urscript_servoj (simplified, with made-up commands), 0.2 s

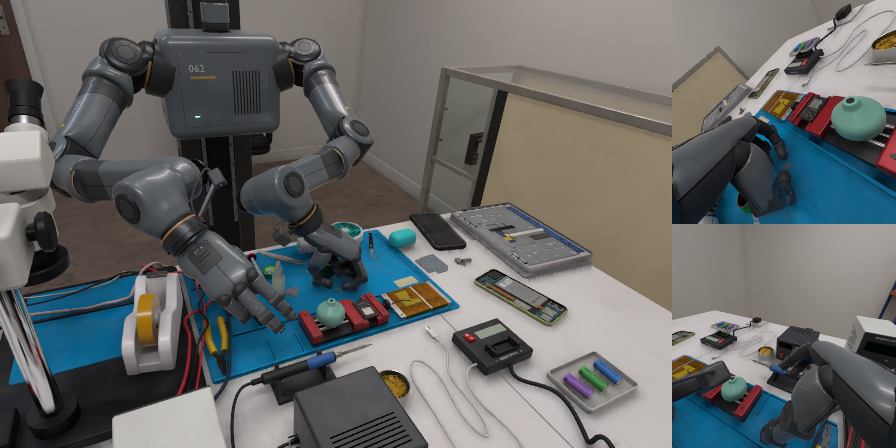R joints 45 37 -33 85 58 -52 39, 725 -91 88, 2 56 -83, 99 11 9, 78, tips 16 -1 123, 28 94 125, 6 94 125, -13 40 67. L joints 59 17 -60 73 28 -112 123, 635 71 3, 0 0 -100, -35 -94 0, 6, tips 18 -30 107, 25 -62 108, 6 -44 74, -13 -40 66. Torso joints 526. Camera 1196 -231 492, -78 40 -48, 43 90 6
right: servoj([0.7848, 0.6416, -0.5699, 1.4754, 1.0198, -0.9005, 0.6759])
right: rq_move(47)
right: set_thumb([0.016, -0.001, 0.123])
right: set_index([0.028, 0.094, 0.125])
right: set_middle([0.006, 0.094, 0.125])
right: set_ring([-0.013, 0.040, 0.067])
left: servoj([1.0244, 0.2964, -1.0412, 1.2708, 0.4889, -1.9623, 2.1471])
left: rq_move(239)
left: set_thumb([0.018, -0.030, 0.107])
left: set_index([0.025, -0.062, 0.108])
left: set_middle([0.006, -0.044, 0.074])
left: set_ring([-0.013, -0.040, 0.066])
set_torso([0.526])

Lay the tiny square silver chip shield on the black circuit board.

right: servoj([0.7856, 0.6408, -0.5703, 1.4733, 1.0204, -0.9002, 0.6749])
right: rq_move(48)
right: set_thumb([0.017, 0.000, 0.123])
right: set_ring([-0.013, 0.040, 0.066])
left: servoj([1.0219, 0.2929, -1.0442, 1.2621, 0.4865, -1.9548, 2.1487])
left: rq_move(238)
left: set_thumb([0.016, -0.030, 0.107])
left: set_index([0.025, -0.063, 0.110])
left: set_middle([0.006, -0.044, 0.076])
left: set_ring([-0.013, -0.040, 0.067])
